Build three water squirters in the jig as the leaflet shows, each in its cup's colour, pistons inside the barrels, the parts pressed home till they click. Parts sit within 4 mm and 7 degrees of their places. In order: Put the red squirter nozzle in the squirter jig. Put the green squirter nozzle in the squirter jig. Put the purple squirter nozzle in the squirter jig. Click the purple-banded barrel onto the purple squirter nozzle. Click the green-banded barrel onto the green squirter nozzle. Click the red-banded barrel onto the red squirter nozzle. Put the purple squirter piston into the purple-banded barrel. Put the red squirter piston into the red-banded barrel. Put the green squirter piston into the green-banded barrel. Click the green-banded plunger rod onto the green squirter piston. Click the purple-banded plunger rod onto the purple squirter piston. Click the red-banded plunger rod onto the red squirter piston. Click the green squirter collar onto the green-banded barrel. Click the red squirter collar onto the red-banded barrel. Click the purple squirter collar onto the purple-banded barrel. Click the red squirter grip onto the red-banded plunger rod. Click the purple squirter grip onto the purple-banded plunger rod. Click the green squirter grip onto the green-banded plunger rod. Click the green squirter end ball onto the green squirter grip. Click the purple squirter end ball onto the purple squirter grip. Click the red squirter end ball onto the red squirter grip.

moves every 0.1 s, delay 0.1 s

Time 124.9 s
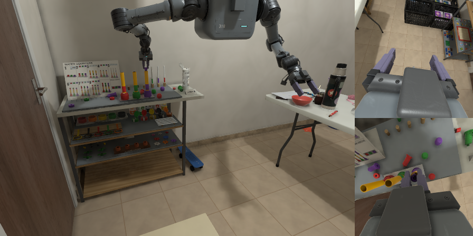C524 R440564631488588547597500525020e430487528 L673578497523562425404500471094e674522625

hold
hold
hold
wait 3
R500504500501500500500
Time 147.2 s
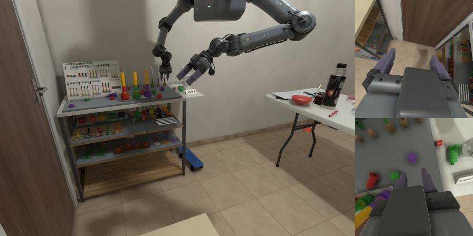C524 R474595662487588546596500527041e478491691 L505553472428562470461500592094e632497484

R493500491500497500500 B499498486
R493500490500497500500 B499499486
R493500491500498500500 B499499487
R493500492500498500500 B499499487
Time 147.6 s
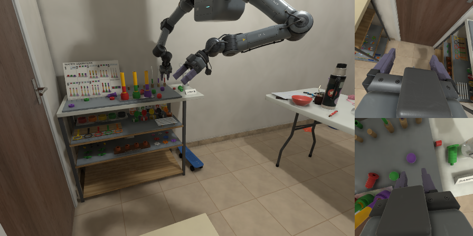C524 R474595663487588546596500527041e481493692 L501553475427562473465500594094e628497481

R494500492500498500500 B500499488
R494500492500498500500 B500499489
R493500492500497500500e493501492 B499498489
R494500493e491499493 B499498489
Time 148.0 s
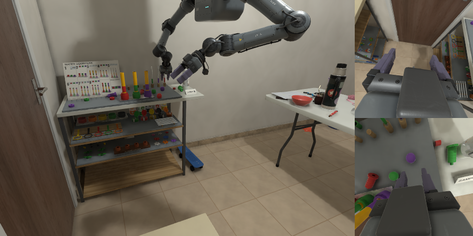C524 R474595663487588546596500527041e484495693 L497553478426562475469500595094e624497479

R495500494500498500500e491499493 B499499490
R495501493500498500500e492499494 B500499491
R495500493e492499494 B500499491
R494499495500499500500e492499494 B499499492
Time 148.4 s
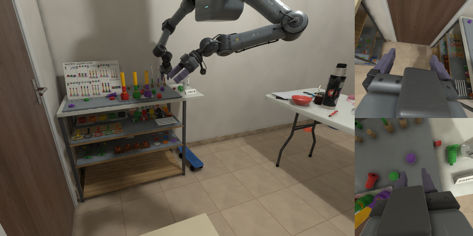C524 R474595663487588546596500527041e484495693 L493553481425562478472500596094e621497478

R495500496500498500500e494500495 B499500492
R497500496500498500500e495500496 B500500493
R496500495e495500495 B500499493
R495500495500499500500e495500495 B499499494
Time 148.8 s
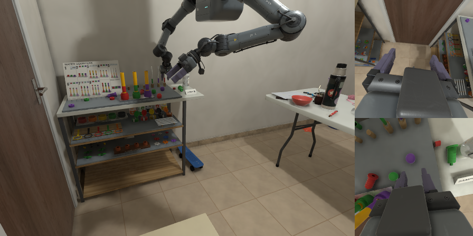C524 R475595663487588546596500527041e484494692 L491553483424562480474500597094e618497477

R497500497e496500496 B499499495
R499500497500499500500e497500497 B500499495
R497500497500499500500e497499498 B500500496
R497500498500499500500e497499498 B500500496
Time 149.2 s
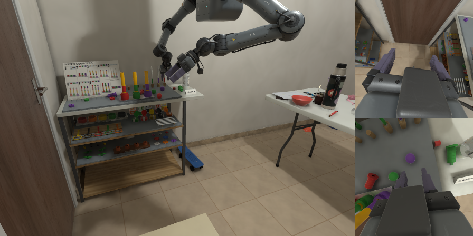C524 R475595663487588546596500526041e484494692 L489553485424562481476500597094e617497476

R498500497 B500500497
B500500498
R499500499 B500500498
R500500499500499500500
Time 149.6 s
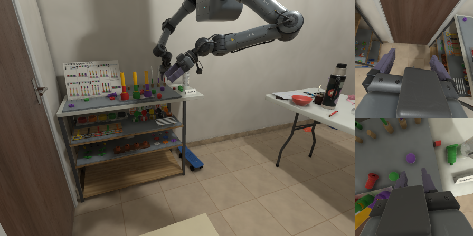C524 R474595663487588546596500526041e484494692 L488553485424562482477500597094e616497476

R499500499
hold
hold
hold
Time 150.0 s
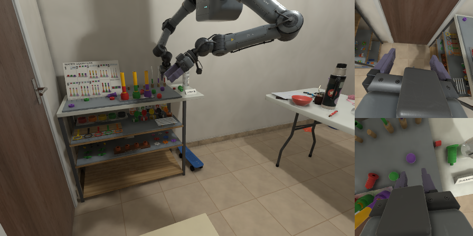C524 R474595663487588546596500527041e484494692 L488553486424562482477500597094e615497476

R503500506500502500500e499495503
R507501512500505500500e497491505
R511501519501513500500e495489505
R515501524502521500500e494488504
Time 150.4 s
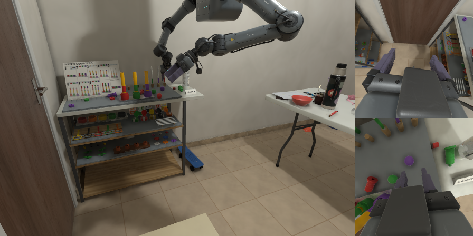C524 R476596666490588547598500521041e484492693 L488553486424562482477500597094e615497476

R517502526502527500500e493486503
R518502527503531500500e492484504
R518501527503532499500e493483505
R518501525502532499500e499485509
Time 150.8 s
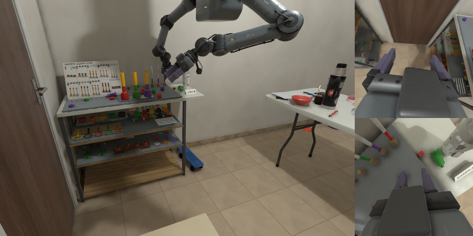C524 R483596678511586550598500478041e480486695 L488553486424562482477500597094e615497476

R518501525502533499500
R518502524502532498500
R517506523502532498500
R516510520502532498500
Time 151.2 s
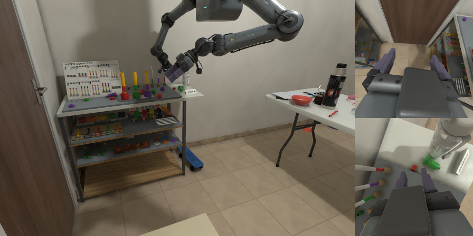C524 R491597690536584541575500434041e483481700 L488553486424562482477500597094e615497476

R512516514501531498500
R508523508501529498500
R505527503500522498500
R503526501500514499500
